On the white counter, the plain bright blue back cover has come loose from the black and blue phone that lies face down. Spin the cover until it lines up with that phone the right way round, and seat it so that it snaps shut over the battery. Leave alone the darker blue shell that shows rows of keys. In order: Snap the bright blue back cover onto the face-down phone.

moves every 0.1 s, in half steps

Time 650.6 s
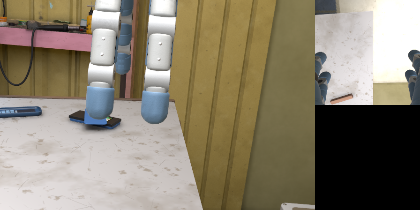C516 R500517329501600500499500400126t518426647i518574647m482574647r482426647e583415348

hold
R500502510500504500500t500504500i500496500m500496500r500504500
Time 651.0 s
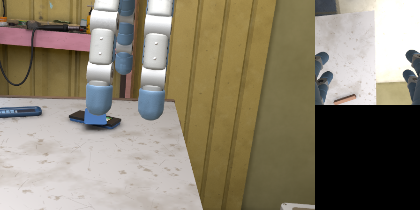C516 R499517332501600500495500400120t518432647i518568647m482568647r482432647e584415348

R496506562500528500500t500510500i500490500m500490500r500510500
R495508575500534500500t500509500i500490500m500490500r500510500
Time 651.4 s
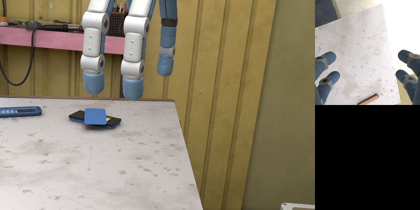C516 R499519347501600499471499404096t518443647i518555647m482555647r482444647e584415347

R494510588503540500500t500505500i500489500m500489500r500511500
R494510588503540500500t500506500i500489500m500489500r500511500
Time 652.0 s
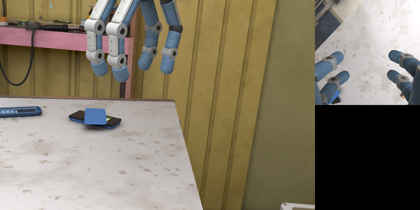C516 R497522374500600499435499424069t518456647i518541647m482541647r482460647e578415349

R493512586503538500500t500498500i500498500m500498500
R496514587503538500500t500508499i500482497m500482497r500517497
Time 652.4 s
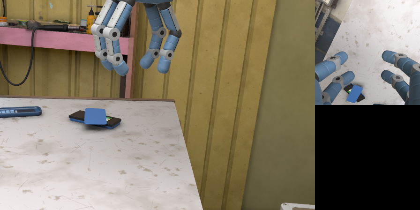C516 R496525391500600499417500444055t518461647i518533646m482533646r482468646e571416353

R493514586502540499500t500501500i500507501m500507501
R495516585500538500500
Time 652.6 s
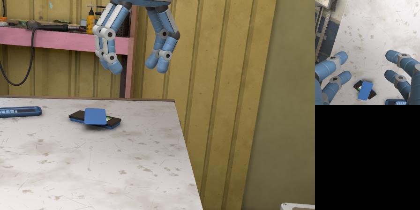C516 R496527400501600499410500457060t518461647i518537647m482537647r482463647e567417356

R493516586501538502500
R495518585501538502500
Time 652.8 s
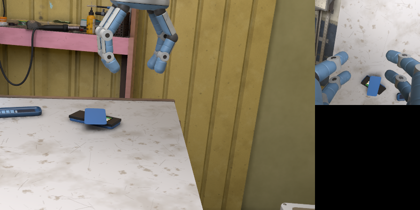C516 R495528409500600499405500469059t518462647i518538647m482538647r482462647e563418360

R495520585503538500500
R495522585502538499500
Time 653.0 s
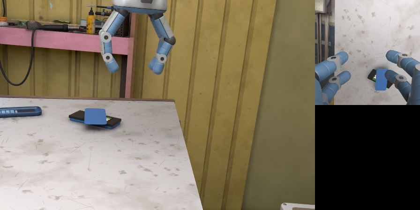C516 R495530418500600500402500482059t518462647i518538647m482538647r482462647e559419365

R493522583502540499500
R493526583500540500500
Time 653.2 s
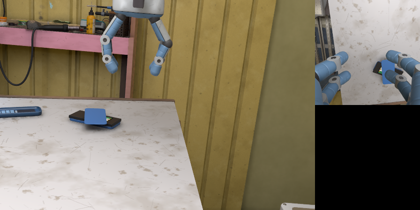C516 R495532424500600499400500493059t518462647i518538647m482538647r482462647e556421370

R495528582501538502500
R496534580501538502500
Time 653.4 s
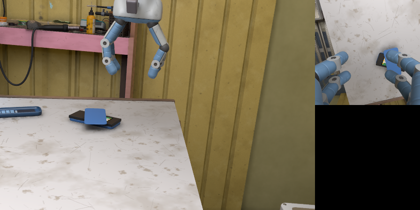C516 R494536434500600499400500510059t518462647i518538647m482538647r482462647e552423376

R495536572503536500500
R494540561502532499500
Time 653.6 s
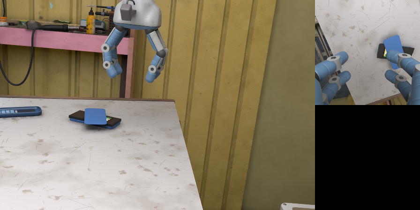C516 R494539440500600500402500520059t518462647i518538647m482538647r482462647e549426381

R495538545500528500500
R498534528500520500500
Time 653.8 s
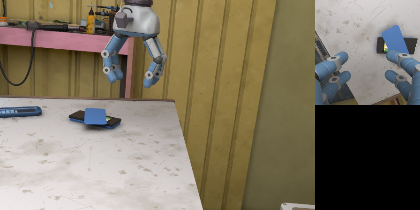C516 R493544446500600499405500532059t518462647i518538647m482538647r482462647e547429386

R499526513501514502500
R501516504
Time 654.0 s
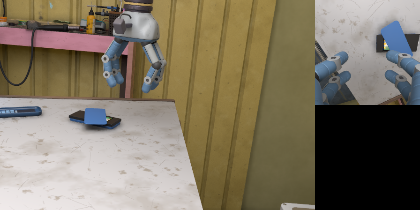C516 R493546447500600500406500535059t518462647i518538647m482538647r482462647e546430388

hold
hold
hold
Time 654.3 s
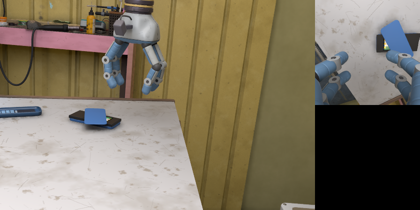C516 R494546447500600500406500535059t518462647i518538647m482538647r482462647e546430388

R497514517
R497532534
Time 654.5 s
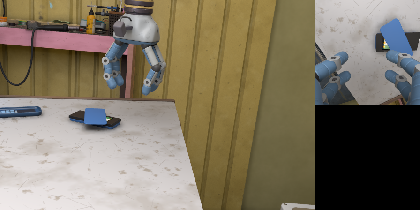C516 R493547448499600500406499535059t518462647i518538647m482538647r482462647e545431389

R497548544
R500550542
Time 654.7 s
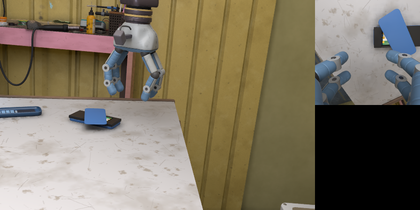C516 R493553453500600500406500535059t518462647i518538647m482538647r482462647e543434393

R499558540500498500500
R498558536
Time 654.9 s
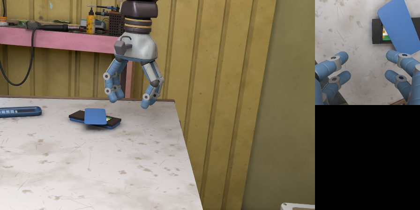C516 R493557456500600500406500535059t518462647i518538647m482538647r482462647e541437398

R496552522
R497540512
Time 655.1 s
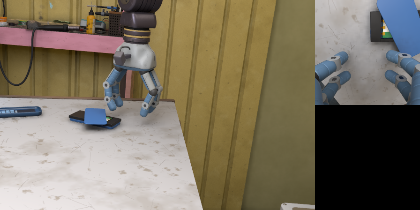C516 R493564459500600500406500534059t518462647i518538647m482538647r482462647e539441401

R491526509
R488516511
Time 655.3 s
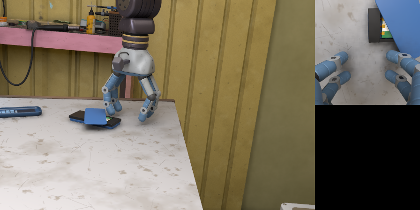C516 R492566460500600500406500534059t518462647i518538647m482538647r482462647e538442403

R481506511
R477502512
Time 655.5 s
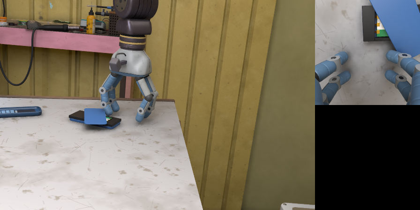C516 R490567461500600500406500534059t518462647i518538647m482538647r482462647e536444404

R471500511
R471500508
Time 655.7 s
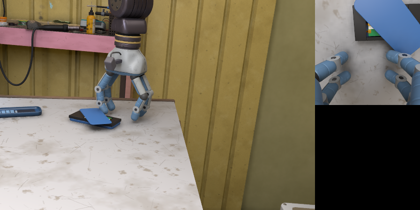C516 R487567463500600500406500534059t518462647i518538647m482538647r482462647e535445405

R471500504
R468498501
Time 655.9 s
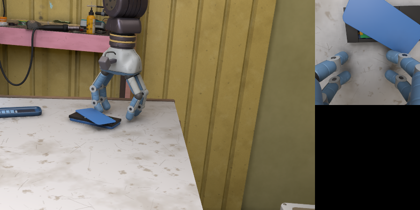C516 R484567463500600500406500534059t518462647i518538647m482538647r482462647e533446405

R469500495
R470500492
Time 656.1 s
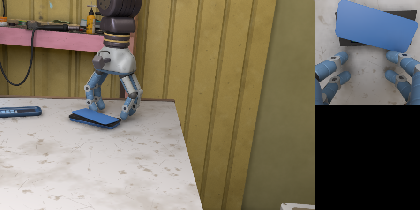C516 R481567462500600500406500534059t518462647i518538647m482538647r482462647e532447405

R476500490
R484500492
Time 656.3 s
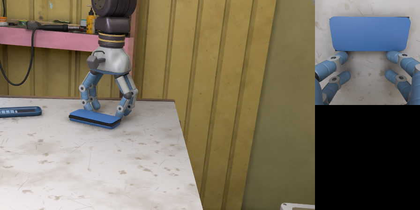C516 R479567462500600500406500534059t518462647i518538647m482538647r482462647e530448405

R491500494
R495500496
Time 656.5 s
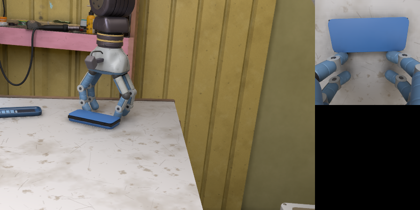C516 R478567461500600500406500534059t518462647i518538647m482538647r482462647e530448404

R497498500
R501494502
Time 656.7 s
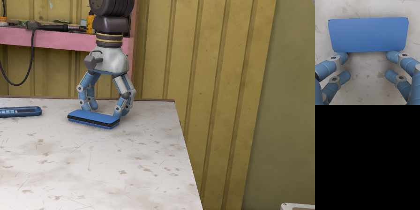C516 R478567461500600500406500534059t518462647i518538647m482538647r482462647e530448404

R501484502
R499476496
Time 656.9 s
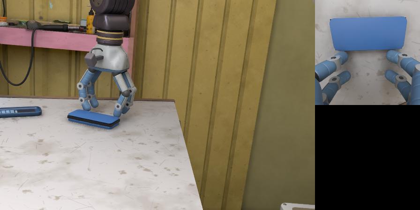C516 R478565461500600500406500534059t518462647i518538647m482538647r482462647e530448404

R493476480
R486482463
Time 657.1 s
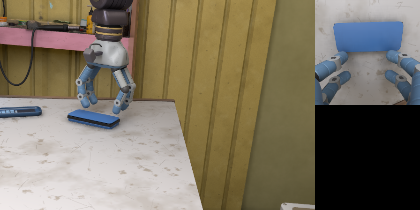C516 R477563459500600500406500535059t518462647i518538647m482538647r482462647e531446402

R483492453
R483500453
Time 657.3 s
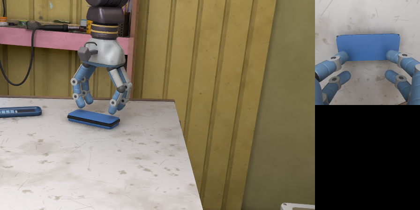C516 R475562454500600500406500534059t518462647i518538647m482538647r482462647e530444400

R488504462
R491504474
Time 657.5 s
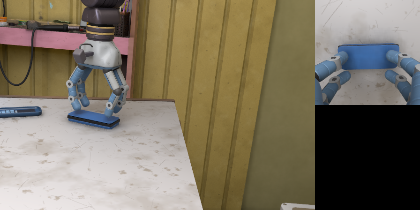C516 R474562450500600500406500534059t518462647i518538647m482538647r482462647e529444398

hold
hold
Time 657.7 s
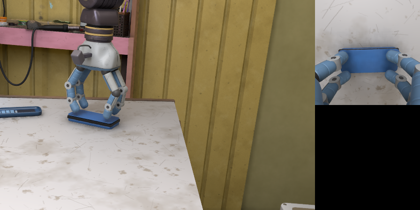C516 R474563449500600500406500534059t518462647i518538647m482538647r482462647e529443397

hold
hold
R497506500
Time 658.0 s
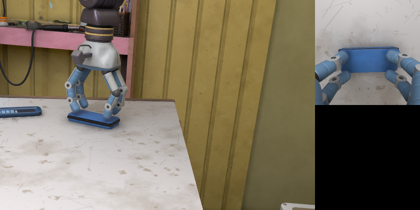C516 R474563449500600500406500534059t518462647i518538647m482538647r482462647e529443397

R494512499
R494518499
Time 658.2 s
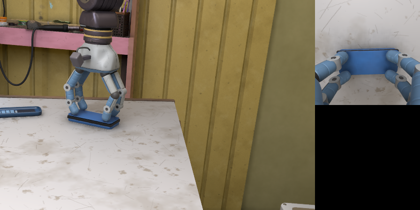C516 R473564449500600500406500534059t518462647i518538647m482538647r482462646e528444397

R497520500
R500526500
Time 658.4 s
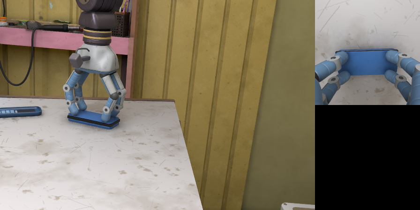C516 R473564449500600500406500534059t518462647i518537646m482537647r482461646e528444397

R500532500
R502538499i500502500
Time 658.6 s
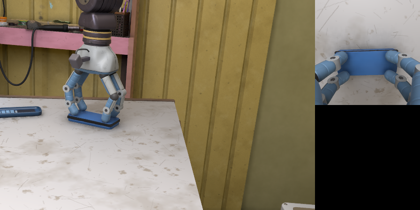C516 R473565450500600500406499534059t518461646i518536646m482537646r482460646e528445398

R502540499m500502500r500502501
Ri500503501m500502501
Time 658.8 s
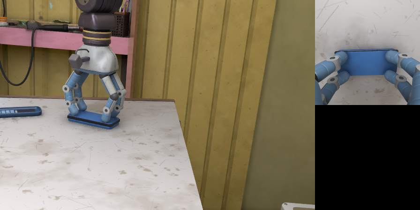C516 R473565450500600500406500534059t518461646i518536645m482537646r482460645e528445398

R502538499r500503502
R502528499t500502501m500503502
R502516499i500504502
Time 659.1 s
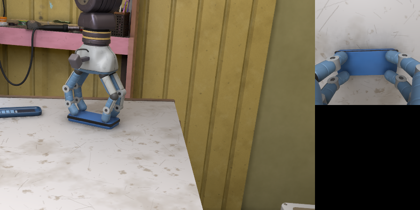C516 R473565450500600500406500534059t518461647i518537646m482537646r482461646e527445398

R502502499r500504502
R502490499t500502500m500503501
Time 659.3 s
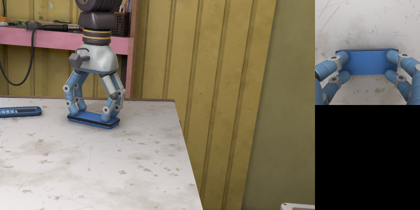C516 R473564449500600500406500534060t518462647i518539647m482538647r482462647e528445398

R502484499t500501500i500503501
R500480500t500499500i500499500m500500499r500500499
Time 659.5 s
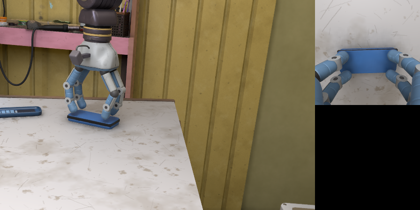C516 R473562449500600500406500534061t518463647i518540648m482540647r482464648e529444397

R500488500i500498499m500499499
Rr500498499
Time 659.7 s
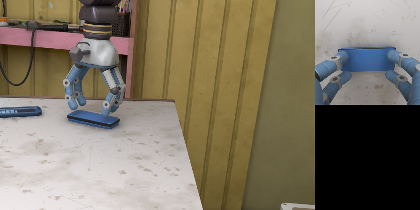C516 R473561449500600500406500534060t518462647i518539647m482539647r482463647e529443397

Rm500499500
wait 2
R500478500t500497500i500503500m500503500r500496500
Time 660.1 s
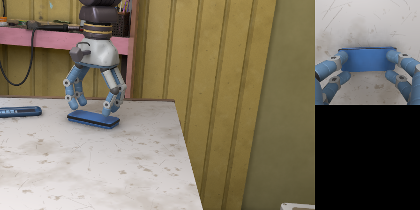C516 R473561449500600500406500534060t518462647i518538647m482538647r482462647e529443397

R500454500t500493500i500507500m500507500r500493500
R500428500t500490500i500510500m500510500r500490500
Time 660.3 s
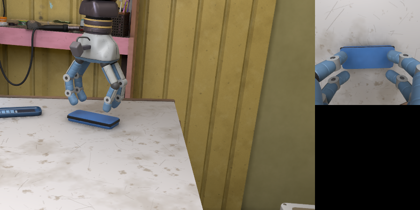C516 R473559449500600500406500534062t518460647i518539647m482539647r482461647e530441395

R500418500t500489500i500511500m500511500r500489500
R500414500t500491500i500509500m500509500r500491500
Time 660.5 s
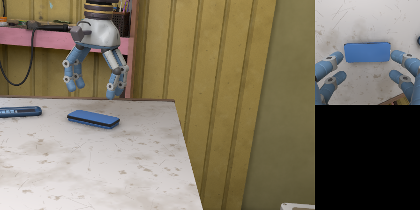C516 R473549449499600500406499534079t518452647i518547647m482547647r482453647e533439393

R500420500i500506500r500494500
R500440500
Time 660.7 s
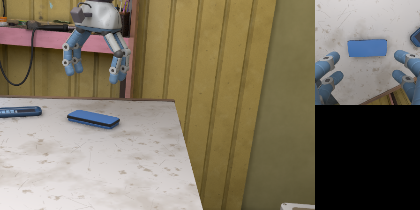C516 R473541449499600500406499534088t518447647i518551647m482552647r482448647e535436391

R500460500
R500480500
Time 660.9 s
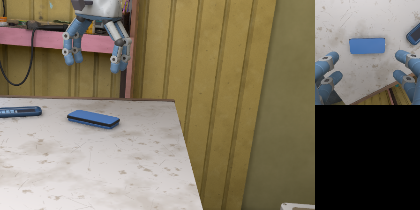C516 R473537449500600500406500534089t518447647i518552647m482552647r482447647e536435390

hold
hold
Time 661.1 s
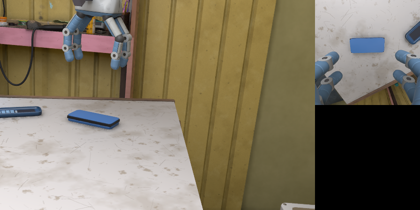C516 R473535449500600500406500534089t518447647i518552647m482552647r482447647e537435390

hold
hold
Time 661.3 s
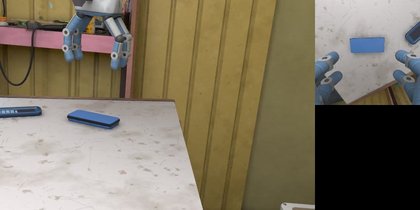C516 R473535449500600500406500534089t518447647i518552647m482552647r482447647e537435390

hold
hold
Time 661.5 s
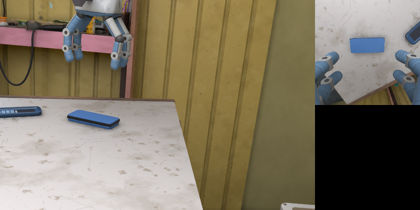C516 R473535449500600500406500534089t518447647i518552647m482552647r482447647e537435390

hold
hold
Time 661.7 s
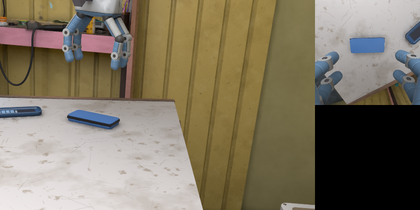C516 R473535449500600500406500534089t518447647i518552647m482552647r482447647e537435390

done
